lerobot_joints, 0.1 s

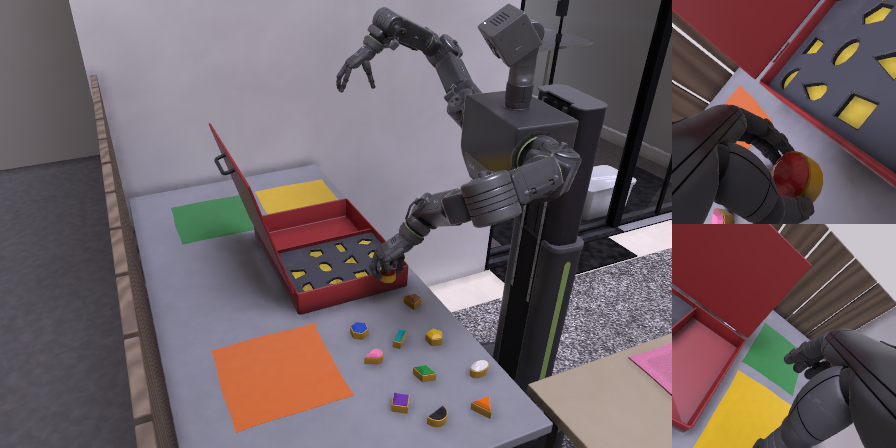R joints 46 110 -8 122 -73 81 -153, 353 -380 437, 0 0 -100, 100 0 0, 81, tips 13 -10 103, 18 89 104, 3 89 105, -11 90 102, -24 88 86. L joints 104 37 -131 133 35 -65 109, 425 105 105, 0 0 -100, -99 11 0, 35, tips 13 -15 104, 20 -63 105, 6 -62 105, -8 -34 48, -18 -34 44. Torso joints 730. Base. Camera 860 1223 951, -22 -83 -51, -96 27 -2
{"right_j1.pos": 46.4, "right_j2.pos": 109.6, "right_j3.pos": -8.5, "right_j4.pos": 121.8, "right_j5.pos": -72.6, "right_j6.pos": 81.1, "right_j7.pos": -152.6, "right_grip.pos": 100, "right_thumb_x.pos": 12.5, "right_thumb_y.pos": -10.3, "right_thumb_z.pos": 103.3, "right_index_x.pos": 17.8, "right_index_y.pos": 89.0, "right_index_z.pos": 104.3, "right_middle_x.pos": 3.3, "right_middle_y.pos": 89.5, "right_middle_z.pos": 105.3, "right_ring_x.pos": -10.5, "right_ring_y.pos": 89.9, "right_ring_z.pos": 102.2, "right_little_x.pos": -23.7, "right_little_y.pos": 87.8, "right_little_z.pos": 85.8, "left_j1.pos": 104.3, "left_j2.pos": 36.7, "left_j3.pos": -130.6, "left_j4.pos": 132.6, "left_j5.pos": 34.8, "left_j6.pos": -65.2, "left_j7.pos": 109.1, "left_grip.pos": 44, "left_thumb_x.pos": 13.2, "left_thumb_y.pos": -14.6, "left_thumb_z.pos": 104.4, "left_index_x.pos": 19.7, "left_index_y.pos": -63.0, "left_index_z.pos": 105.1, "left_middle_x.pos": 5.6, "left_middle_y.pos": -62.2, "left_middle_z.pos": 104.9, "left_ring_x.pos": -7.9, "left_ring_y.pos": -34.3, "left_ring_z.pos": 47.8, "left_little_x.pos": -17.9, "left_little_y.pos": -33.8, "left_little_z.pos": 43.6, "t1.pos": 730.1, "forward.pos": 0.0, "left.pos": 0.0, "turn_left.pos": 0.0}

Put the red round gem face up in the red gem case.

{"right_j1.pos": 46.5, "right_j2.pos": 109.6, "right_j3.pos": -8.7, "right_j4.pos": 121.9, "right_j5.pos": -72.7, "right_j6.pos": 81.1, "right_j7.pos": -152.6, "right_grip.pos": 100, "right_thumb_x.pos": 12.5, "right_thumb_y.pos": -10.3, "right_thumb_z.pos": 103.3, "right_index_x.pos": 17.8, "right_index_y.pos": 89.0, "right_index_z.pos": 104.3, "right_middle_x.pos": 3.3, "right_middle_y.pos": 89.5, "right_middle_z.pos": 105.3, "right_ring_x.pos": -10.6, "right_ring_y.pos": 89.9, "right_ring_z.pos": 102.2, "right_little_x.pos": -23.7, "right_little_y.pos": 87.8, "right_little_z.pos": 85.8, "left_j1.pos": 105.2, "left_j2.pos": 37.6, "left_j3.pos": -126.8, "left_j4.pos": 134.3, "left_j5.pos": 36.6, "left_j6.pos": -60.4, "left_j7.pos": 98.3, "left_grip.pos": 26, "left_thumb_x.pos": 13.7, "left_thumb_y.pos": -30.6, "left_thumb_z.pos": 101.3, "left_index_x.pos": 18.8, "left_index_y.pos": -54.5, "left_index_z.pos": 103.5, "left_middle_x.pos": 5.4, "left_middle_y.pos": -54.8, "left_middle_z.pos": 102.9, "left_ring_x.pos": -8.9, "left_ring_y.pos": -35.3, "left_ring_z.pos": 46.8, "left_little_x.pos": -17.9, "left_little_y.pos": -34.8, "left_little_z.pos": 42.6, "t1.pos": 730.7, "forward.pos": 0.0, "left.pos": 0.0, "turn_left.pos": 0.0}
